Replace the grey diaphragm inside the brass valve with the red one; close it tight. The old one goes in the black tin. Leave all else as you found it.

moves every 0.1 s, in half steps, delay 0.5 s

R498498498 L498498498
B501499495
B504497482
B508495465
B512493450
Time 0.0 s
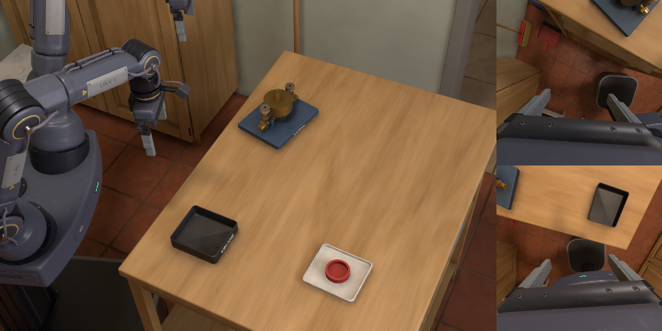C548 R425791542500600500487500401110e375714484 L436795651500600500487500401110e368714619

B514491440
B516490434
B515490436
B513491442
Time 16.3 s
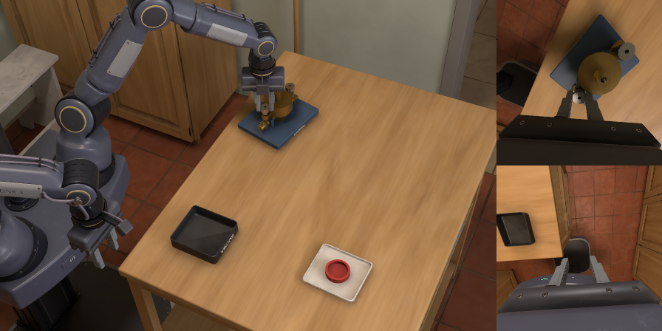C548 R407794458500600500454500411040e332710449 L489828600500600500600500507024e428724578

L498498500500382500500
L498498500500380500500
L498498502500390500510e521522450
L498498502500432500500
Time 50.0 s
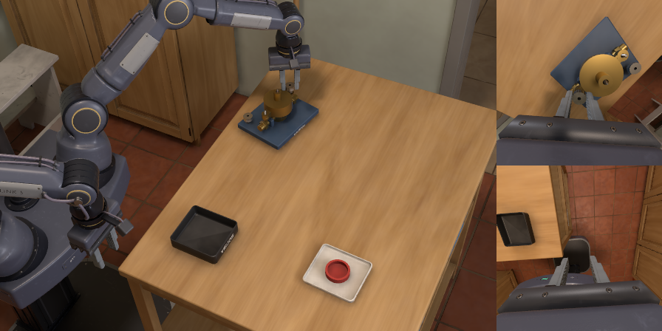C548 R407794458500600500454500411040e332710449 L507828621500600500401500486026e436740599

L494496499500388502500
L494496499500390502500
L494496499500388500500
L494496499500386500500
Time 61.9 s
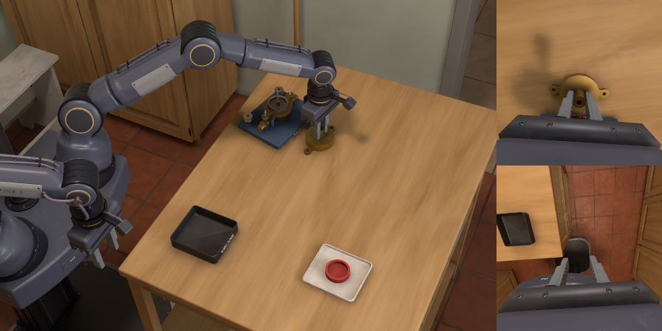C548 R407794458500600500454500411040e332710449 L526844589500600499436500424022e453756581

hold
L498480500
L498458500500498500500
L498432500502492500500
L496414500502484500500
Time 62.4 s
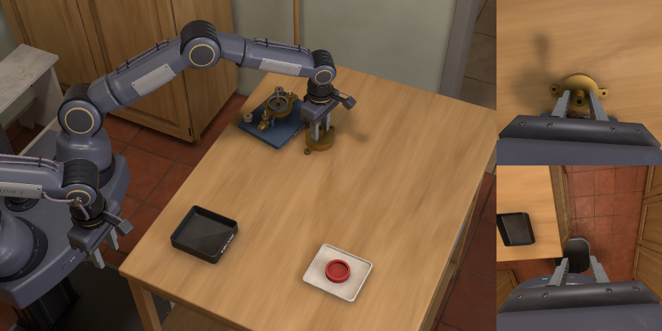C548 R407794458500600500454500411040e332710449 L526843589500600499436500424035e453756581

L494402501500476500500
L485410509500472500492
L463438529500472500500
L437464546500470500500
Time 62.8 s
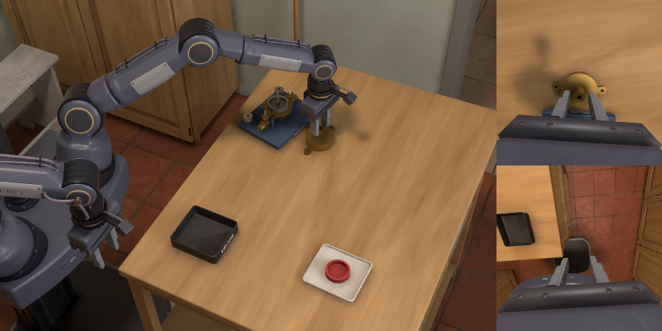C548 R407794458500600500454500411040e332710449 L526838589500600499437499423035e452754581

L422486555500470500500
L420494556500472500500
L424498555500474500500
L428498553500476500500
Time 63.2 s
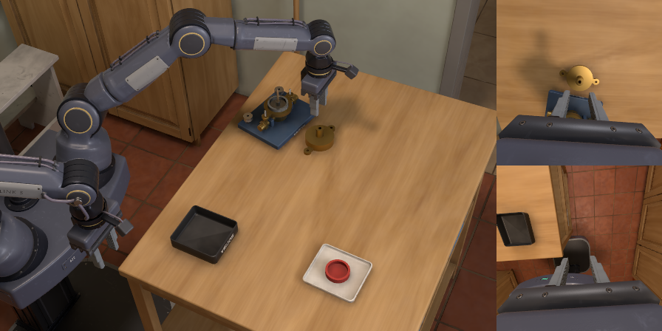C548 R407794458500600500454500411040e332710449 L524819591500600500451500413035e448747580

L446498539500482502500
L463498525500488502500
L481498512
hold
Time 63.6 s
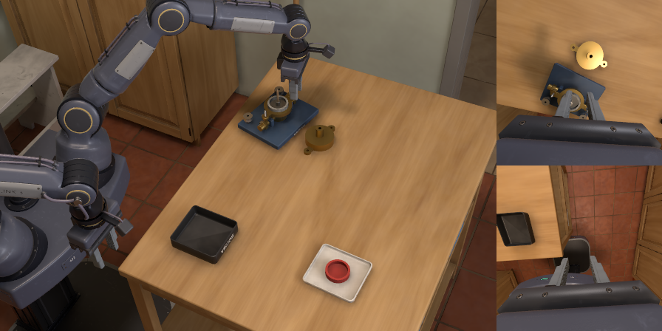C548 R407794458500600500454500411040e332710449 L508816602500600500471500404027e437733585

L498498500
hold
hold
hold
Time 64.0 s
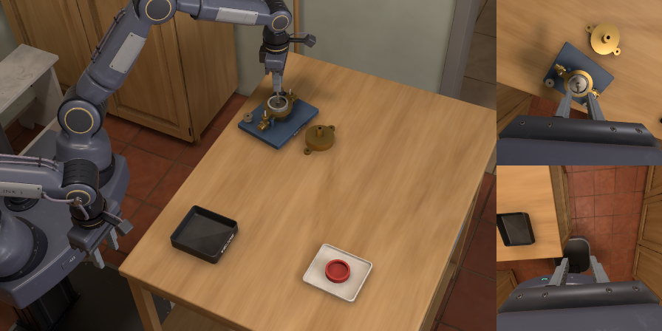C548 R407794458500600500454500411040e332710449 L498816610500600500483500401027e429728588

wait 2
L498516500
L498538500
L498550500
L498548500
L496540500
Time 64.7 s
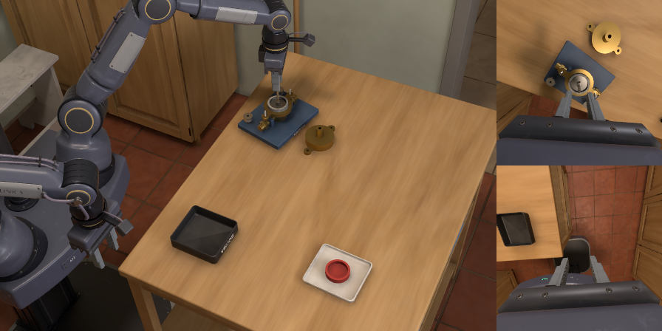C548 R407794458500600500454500411040e332710449 L498816610500600500483500401027e429727589

L496526500
L498510498
hold
hold
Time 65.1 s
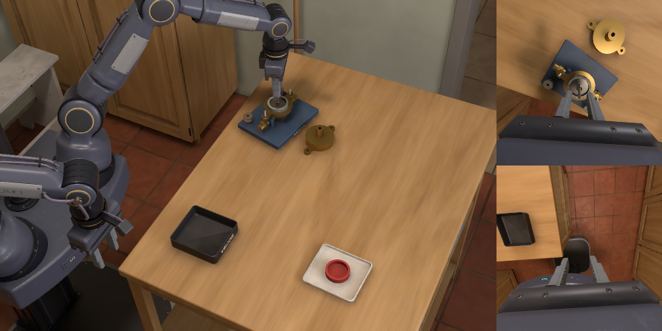C548 R407794458500600500454500411040e332710449 L498823610500600500483500401027e431730589

L498498500500500498472
hold
L496498500
hold
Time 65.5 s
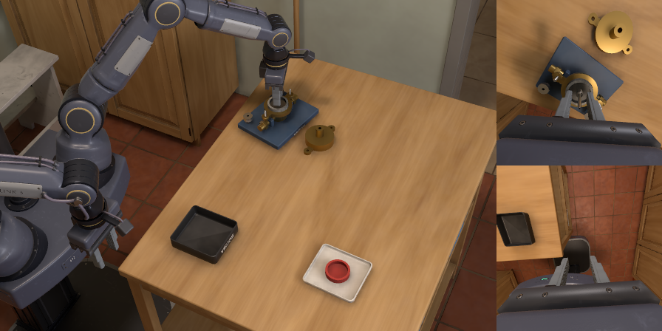C548 R407794458500600500454500411040e332710449 L498830610499600500483500401027e433732589

hold
hold
hold
hold
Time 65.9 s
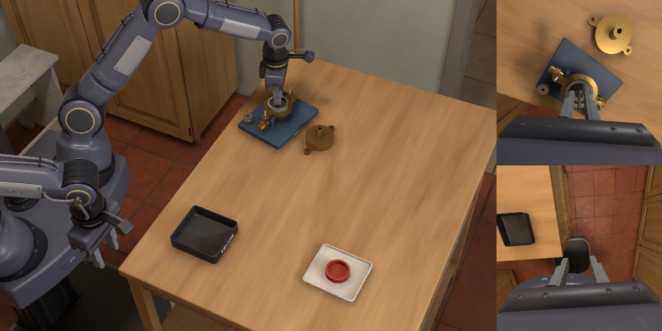C548 R407794458500600500454500411040e332710449 L498830610500600500483500401018e433732589

L498480500
L498462498
L497452492
L496454482
L495466453
L491488425
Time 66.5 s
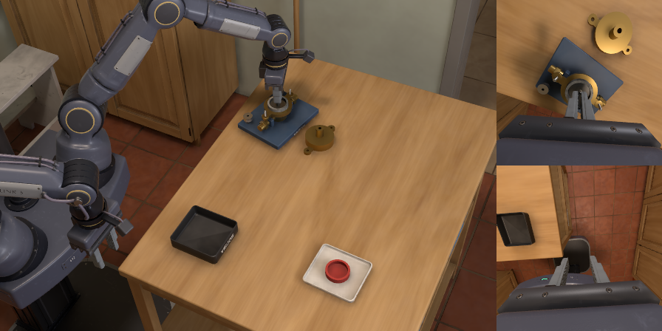C548 R407794458500600500454500411040e332710449 L498830610500600500483500401005e433731589

L491506411
L490524421500500502500
L493554449
L496576480
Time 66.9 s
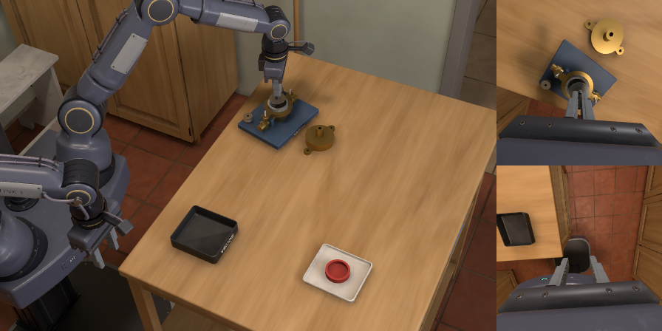C548 R407794458500600500454500411040e332710449 L498821608500600500483500401005e430728588

L498570498
L498552500
L498532500
L498520500500500498519
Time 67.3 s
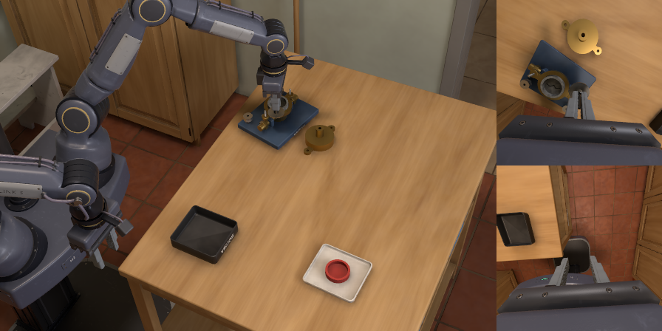C548 R407794458500600500454500411040e332710449 L496822592500600500483500401005e428725583

hold
hold
hold
hold
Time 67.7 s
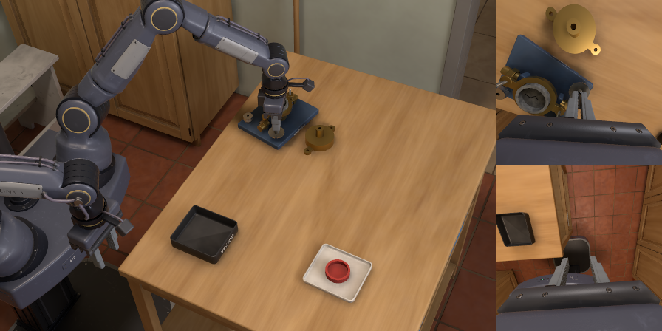C548 R407794458500600500454500411040e332710449 L496837589499600500483500401005e434730582

hold
hold
hold
L498480500
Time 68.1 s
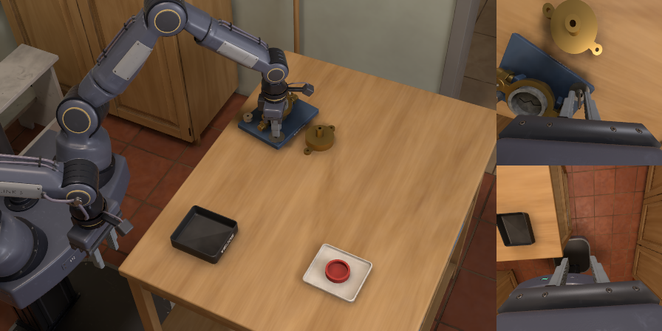C548 R407794458500600500454500411040e332710449 L496840589500600500483500401024e436731582

L498458500500500500540
L498432502500500500540
L497422510500500500540
L500442542500500500540
L505474577500500500532
L507500593
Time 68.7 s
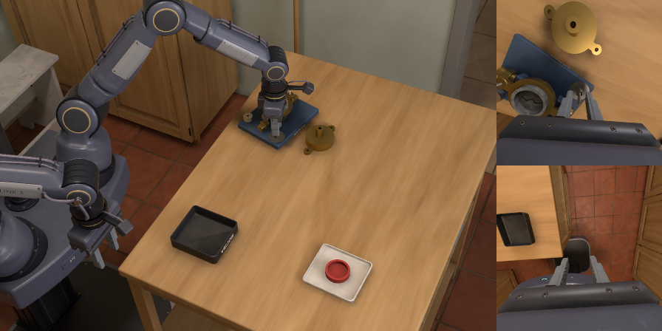C548 R407794458500600500454500411040e332710449 L496837589500600500483500401024e435731582

L506514587
L501530552
L498540520
L498536502
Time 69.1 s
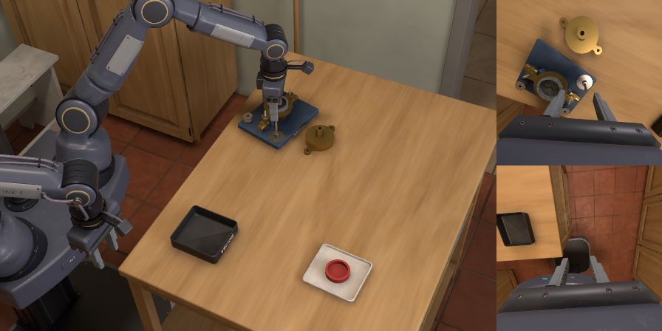C548 R407794458500600500454500411040e332710449 L496824595500600500483500401061e429726584

L498524498
L498512498
hold
hold
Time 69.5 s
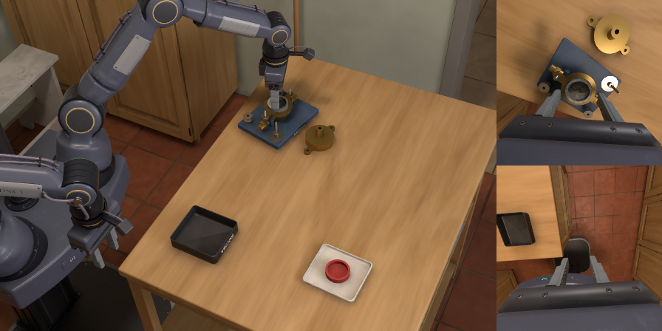C548 R407794458500600500454500411040e332710449 L498829610500600500483500401071e432731589

L498496500500500500483
hold
hold
hold
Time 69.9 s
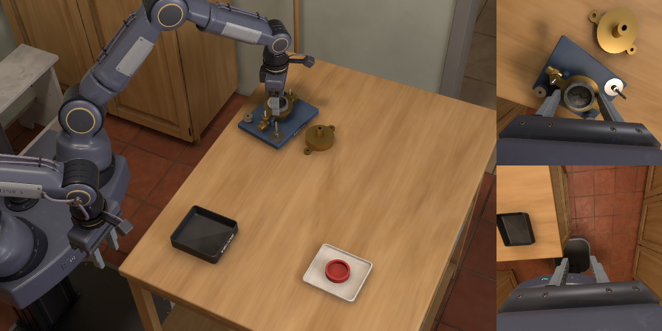C548 R407794458500600500454500411040e332710449 L498834610500600500483500401071e435733590

hold
hold
L496478500
L496456498
L491444485502498500500
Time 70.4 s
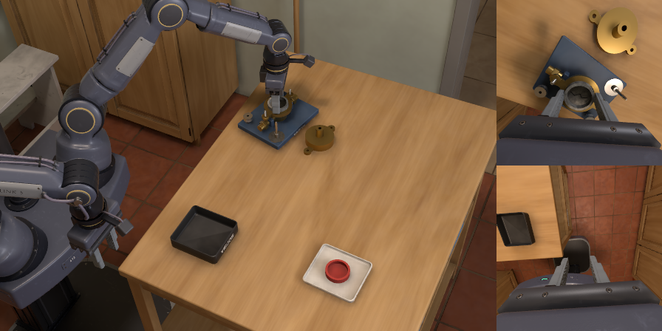C548 R407794458500600500454500411040e332710449 L498834610500600500483500401058e435733590

L483448466500496500500
L468468439500492500500
L456488415500490500500
L451500403500488500500
L451502401500488500500
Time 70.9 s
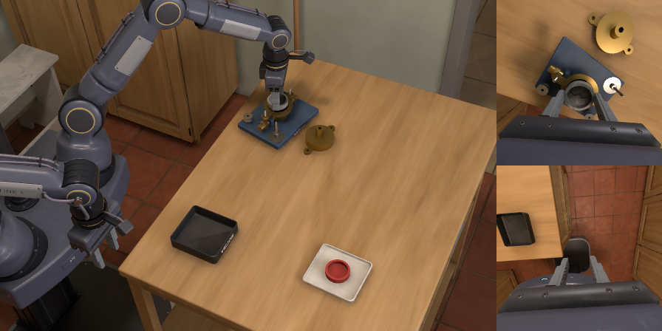C548 R407794458500600500454500411040e332710449 L498831610500600500483500401057e433731589

L451502403500488500500
L453504405500488500500
L451508401500488500500
L451508403500488500500
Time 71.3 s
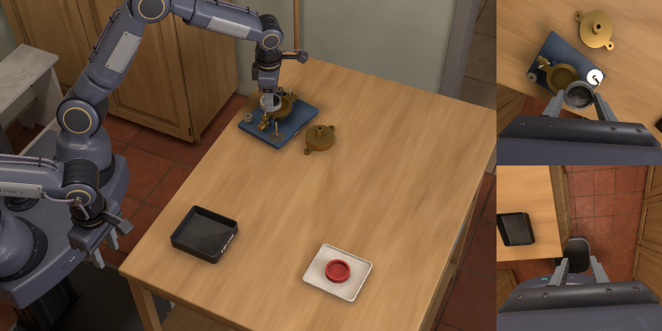C548 R407794458500600500454500411040e332710449 L493823601500600500487500401057e425724585

L449510401498486502500
L451510403498486502500
L451510403500488500500e494492459
L453510403500488500500
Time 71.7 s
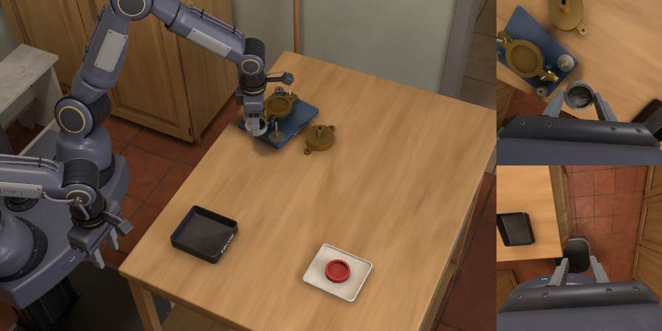C548 R407794458500600500454500411040e333710449 L483823579500600501496501400057e419718580

L453510403498488500500
L451512403498488500500
L451510403500488500500
L453510405500488500500
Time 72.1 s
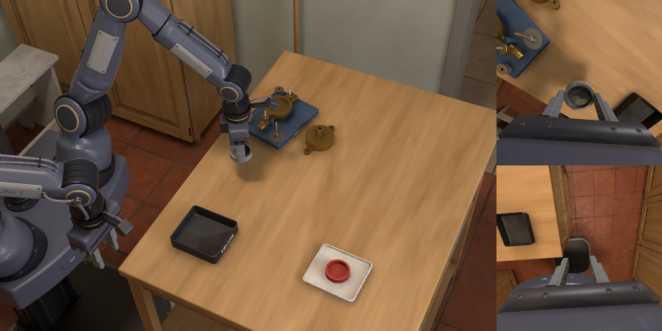C548 R407794458500600500454500411040e333710449 L472826555500600500507500400057e416716575

L453510405498488500500
L455510409498488500500
L466506432500490500500
L476504455500494500500
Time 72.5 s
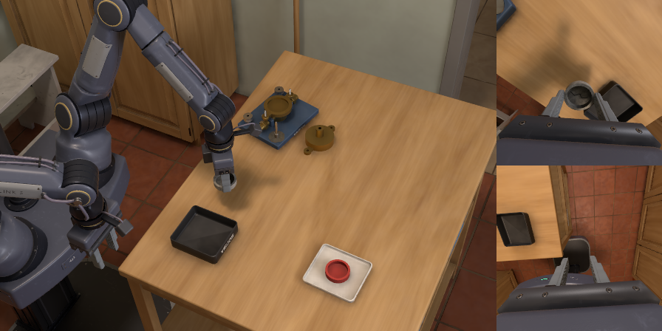C548 R407794458500600500454500411040e333710449 L462829534500600500516500401057e415715565

L486502479
hold
L500498502498500502500
L500498502
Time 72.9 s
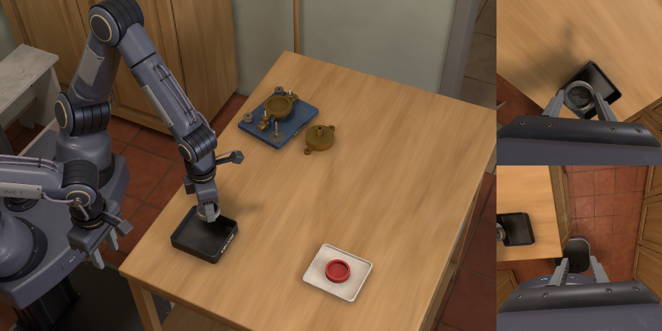C548 R407794458500600500454500411040e333710449 L452831514500600500525500403057e414716552

hold
hold
hold
hold
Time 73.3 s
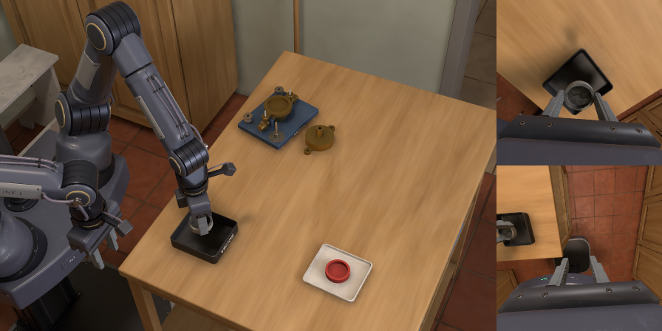C548 R407794458500600500454500411040e332710449 L449832507500600501528501404057e413716548

L500500502
hold
hold
L498498502
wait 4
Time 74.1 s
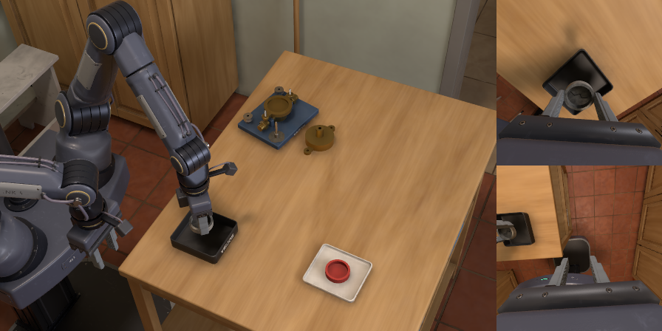C548 R407794458500600500454500411040e332710449 L449832508499600500528500404057e414716548

hold
L500520504500498498500
L502544504
L502558504
L502558504500498500500
L499546506
L500526504500500500506
L498510502
hold
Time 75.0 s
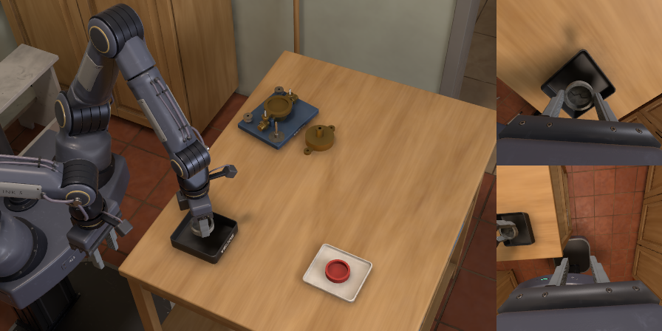C548 R407794458500600500454500411040e332710449 L449837508500600500529500404057e416718545

hold
hold
hold
L500478500
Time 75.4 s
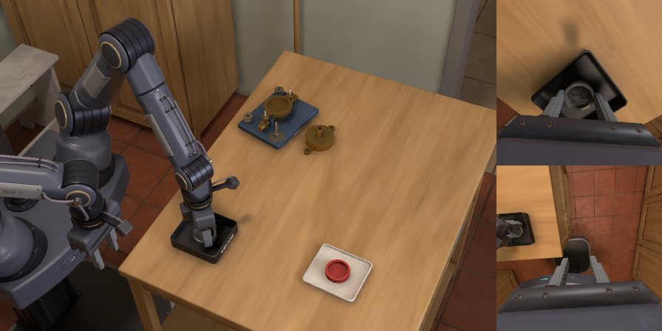C548 R407794458500600500454500411040e332710449 L450847509500600501529501404057e421722540

L500454500500502498511
L506430499501510494500
L518422496503518492500
L552446483503524490500
L583482470501526488500
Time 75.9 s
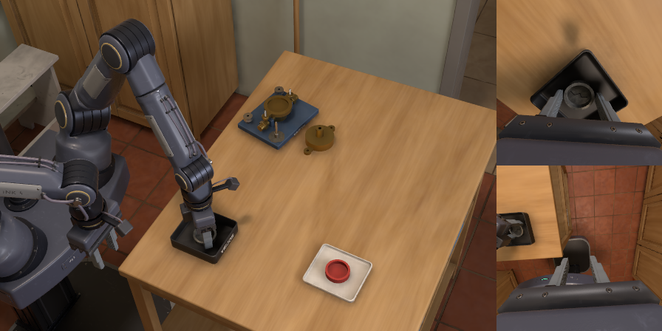C548 R407794458500600500454500411040e332710449 L450847509500600500529500404063e421723540

L598502463501526488500
L600504462501528486500
L598504463499528486500
L598504463499526486500
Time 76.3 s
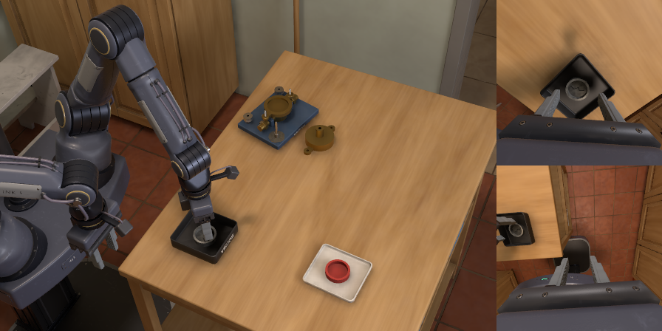C548 R407794458500600500454500411040e332710449 L452834508503600501522500402074e414717546

L596504463497526488500
L596502461497526488500
L598502461497526486500
L600504460495526485500
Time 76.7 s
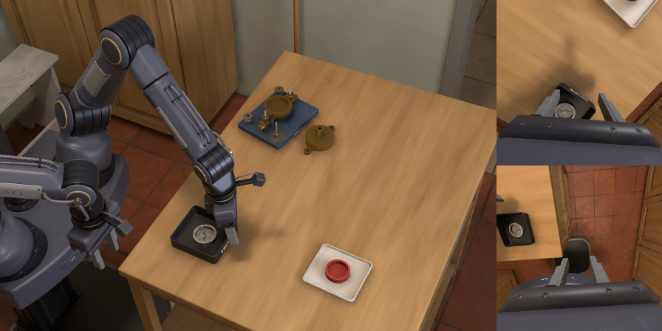C548 R407794457500600500454500411040e333710449 L469832502511599501505500400074e421722542

L596504461495526487500
L596502461495526487500
L596502459493526487500
L588502462493524487500
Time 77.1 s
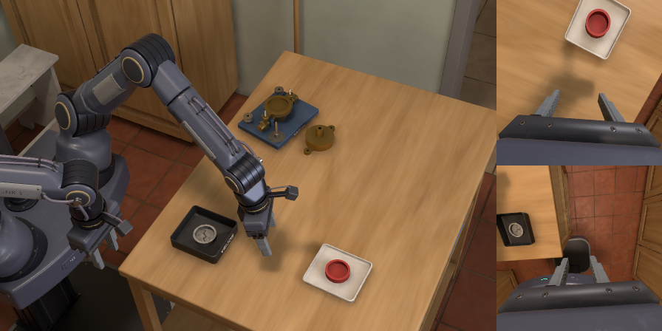C548 R407794458500600500454500411040e332710449 L493833492521598497483500402074e431732537

L569502473495520489500
L544500482497512494500
L519498492
L504498498498502498500
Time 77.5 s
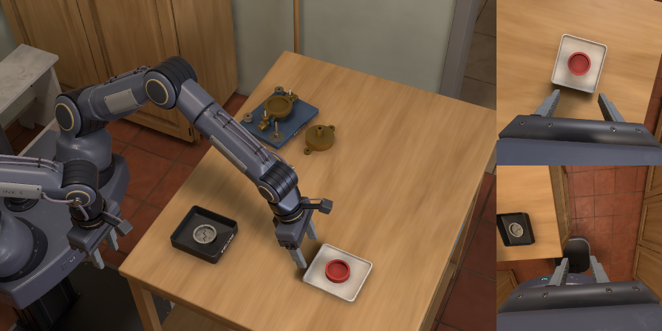C548 R407794458500600500454500411040e332710449 L515834484528595489463500407074e442746534

hold
L498498500500500500500
hold
hold
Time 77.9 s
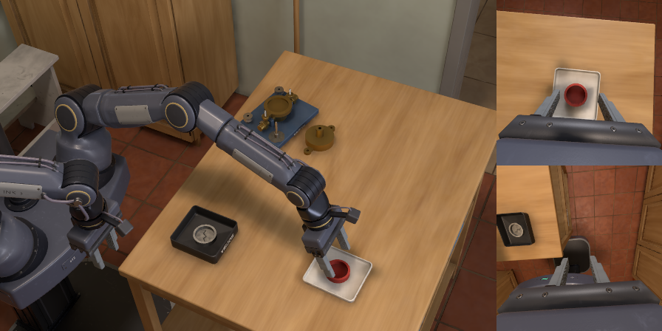C548 R407794458500600500454500411040e332710449 L530835477532593482451500413074e449761532

hold
hold
hold
L497514510
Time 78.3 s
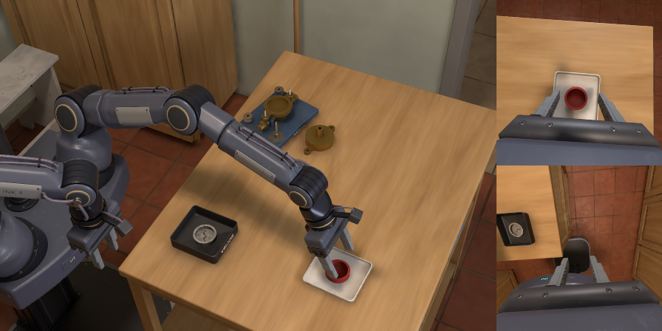C548 R407794458500600500454500411040e332710449 L531835477533593481450500414074e449762532

L494532516
L497542512
L498542504
L498536502
L498526504
L498512502
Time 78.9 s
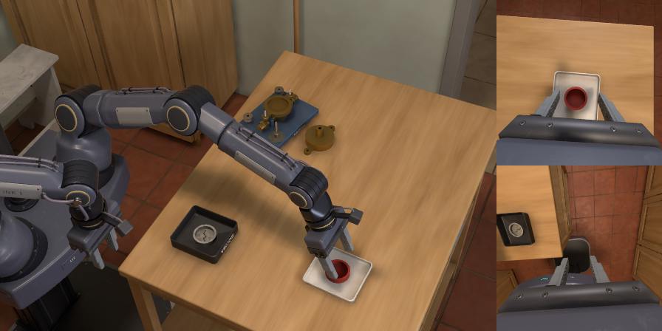C548 R407794458500600500454500411040e332710449 L531836477532593481450500413074e449762532

hold
hold
L498498502500500500481
hold
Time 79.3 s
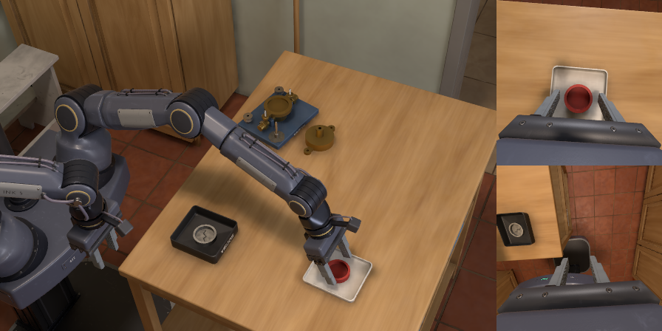C548 R407794458500600500454500411040e332710449 L530845479532593481450500413074e450765532

hold
hold
hold
hold
L498498500500500500497
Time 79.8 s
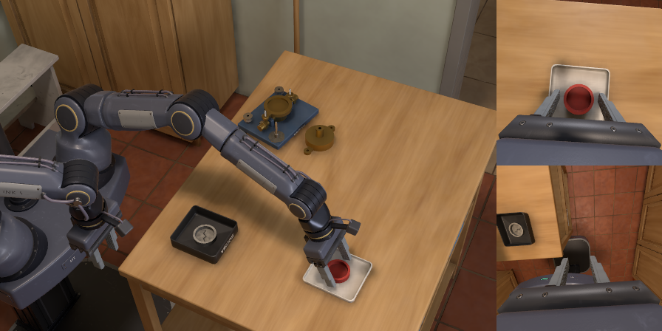C548 R407794458500600500454500411040e332710449 L530847479532593481450500413074e451766532

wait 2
L498476502
L497452506
L494432523500498498500
L487428549500496500500
L480446576500492500500
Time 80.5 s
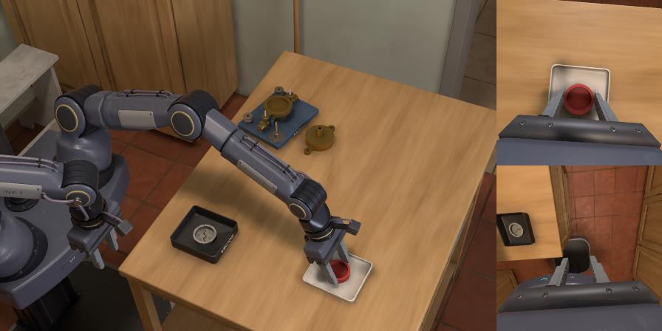C548 R407794458500600500454500411040e332710449 L530847479532593481450500413057e451766532

L476470598500490500500
L474486606500490500500
L476486604500490500500
L474486604500490500500
